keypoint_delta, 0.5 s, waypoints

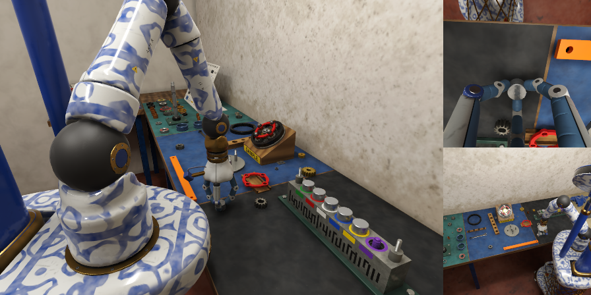R -23 483 661, 1 100 -1, 13 1 99, 27, tips 0 -22 146, 18 10 145, -19 11 145. Base. Camera 509, -2 41 91, 100 4 0

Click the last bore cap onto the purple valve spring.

R500499500502500515498500483t500520490i475485483m526485483 B500500500
